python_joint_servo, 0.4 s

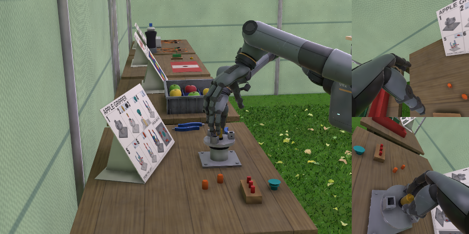R joints 107 119 -117 132 103 -38 -10, 473 -334 980, 1 3 -100, 81 58 2, 29, tips 17 24 124, 26 69 125, 6 70 125, -13 40 66. L joints 101 37 -64 74 -110 87 -123, 608 -54 1157, 0 0 -100, -100 0 0, 96, tips 17 13 122, 29 -106 123, 6 -107 125, -18 -107 121. Torso joints 625. Base. Camera 1218 1041 1510, -36 -88 -29, -92 39 -2
right.servo_j([1.871, 2.068, -2.037, 2.308, 1.799, -0.666, -0.173])
right.gripper.move(0.029)
right.move_thumb(0.017, 0.024, 0.124)
right.move_index(0.026, 0.069, 0.125)
right.move_middle(0.006, 0.070, 0.125)
right.move_ring(-0.013, 0.040, 0.066)
left.servo_j([1.766, 0.650, -1.116, 1.292, -1.912, 1.522, -2.145])
left.gripper.move(0.096)
left.move_thumb(0.017, 0.013, 0.122)
left.move_index(0.029, -0.106, 0.123)
left.move_middle(0.006, -0.107, 0.125)
left.move_ring(-0.018, -0.107, 0.121)
torso.move(0.625)
base.move(0.000, 0.000, 0.000)

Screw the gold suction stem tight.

right.servo_j([1.892, 1.804, -2.011, 1.928, 2.480, -1.031, -1.227])
right.move_index(0.025, 0.068, 0.125)
right.move_ring(-0.013, 0.041, 0.066)
left.servo_j([1.766, 0.650, -1.116, 1.290, -1.912, 1.521, -2.146])
